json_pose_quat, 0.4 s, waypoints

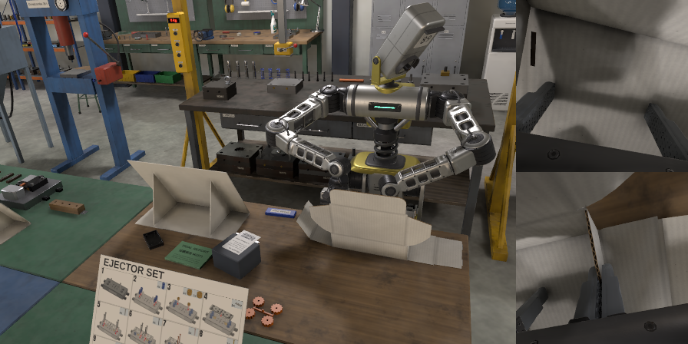R 452 -97 68, 15 -1 -99, 0 -100 1, 3. L 421 67 15, 1 0 -100, -1 -100 0, 105. Base. Camera 1689 193 939, -81 -37 -46, -38 92 -8
{"right": {"position": [0.452, -0.097, 0.068], "rotation": [0.003, 0.997, 0.000, 0.074], "gripper": 0.003}, "left": {"position": [0.421, 0.067, 0.015], "rotation": [0.000, 1.000, -0.004, 0.004], "gripper": 0.105}, "base": [0.000, 0.000, 0.000]}

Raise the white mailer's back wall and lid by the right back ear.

{"right": {"position": [0.437, -0.095, 0.047], "rotation": [-0.002, 0.991, 0.009, 0.132], "gripper": 0.000}, "left": {"position": [0.420, 0.069, -0.003], "rotation": [0.001, 1.000, 0.002, 0.000]}}
